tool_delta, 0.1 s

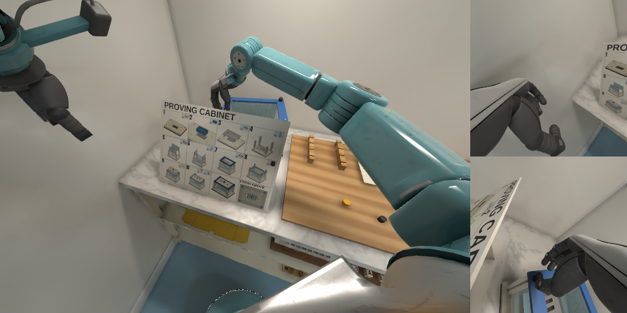R -50 303 546, 0 100 0, -66 0 75, 28, tips 15 25 124, 24 67 126, 6 67 125. L -269 161 216, 0 100 0, 84 0 -54, 30, tips 16 -16 107, 16 -78 107, 6 -44 74. Base. Head -22 46. Camera 506, 0 72 70, 100 0 0

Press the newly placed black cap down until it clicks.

R498513497500500500502t500499500i500501500m500501500 L500500500t500500500i500500500m500500499
